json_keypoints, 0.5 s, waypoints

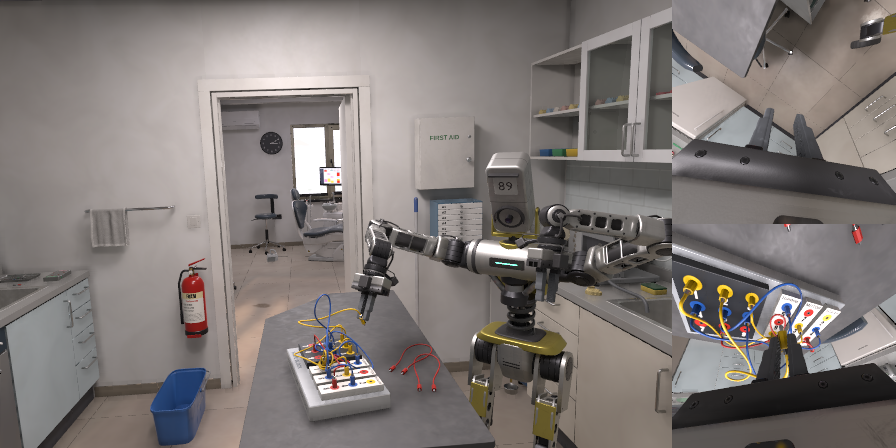R 580 -246 192, 48 2 -88, 0 100 2, 11. L 417 221 289, 24 0 -97, -88 42 -22, 29. Base. Camera 1657 598 679, -75 -65 -15, -65 76 -4
{"right": {"points": [522.2, -248.5, 297.1, 580.2, -262.0, 191.8, 580.2, -230.7, 192.5]}, "left": {"points": [388.1, 220.9, 405.8, 395.9, 230.9, 284.0, 438.9, 210.3, 294.9]}, "base": [0.0, 0.0, 0.000]}

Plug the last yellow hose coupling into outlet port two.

{"right": {"points": [582.2, -147.7, 216.3, 677.7, -155.8, 143.4, 677.4, -135.8, 143.6]}, "left": {"points": [388.2, 221.1, 405.7, 396.0, 231.0, 283.9, 439.0, 210.5, 294.8]}}
